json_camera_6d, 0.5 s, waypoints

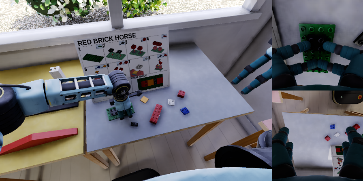R 359 -30 380, 0 60 80, -96 23 -18, 112, tips 19 -66 131, 19 66 131, -19 66 131, -19 -66 131. L -62 94 630, -1 54 84, 34 79 -51, 20, tips 19 16 109, 19 -19 110, -19 -6 103, -19 6 103. Base. Head -17 53. Camera 569, 0 -60 -80
{"right": {"position": [0.359, -0.030, 0.380], "rotation": [0.293, 0.764, -0.575, -0.956, 0.234, -0.176], "gripper": 0.112, "thumb": [0.019, -0.066, 0.131], "index": [0.019, 0.066, 0.131], "middle": [-0.019, 0.066, 0.131], "ring": [-0.019, -0.066, 0.131]}, "left": {"position": [-0.062, 0.094, 0.630], "rotation": [0.941, -0.280, 0.192, 0.339, 0.791, -0.509], "gripper": 0.020, "thumb": [0.019, 0.016, 0.109], "index": [0.019, -0.019, 0.110], "middle": [-0.019, -0.006, 0.103], "ring": [-0.019, 0.006, 0.103]}, "base": [0.000, 0.000, 0.000], "head": [-0.297, 0.925]}

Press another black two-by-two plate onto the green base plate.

{"right": {"position": [0.359, -0.029, 0.379], "rotation": [0.293, 0.764, -0.575, -0.956, 0.234, -0.176], "gripper": 0.112, "thumb": [0.019, -0.066, 0.131], "index": [0.019, 0.066, 0.131], "middle": [-0.019, 0.066, 0.131], "ring": [-0.019, -0.066, 0.131]}, "left": {"position": [-0.062, 0.100, 0.637], "rotation": [0.941, -0.280, 0.191, 0.339, 0.791, -0.509], "gripper": 0.005, "thumb": [0.019, 0.006, 0.102], "index": [0.019, 0.000, 0.095], "middle": [-0.019, -0.002, 0.101], "ring": [-0.019, 0.002, 0.101]}, "base": [0.000, 0.000, 0.000], "head": [-0.297, 0.925]}
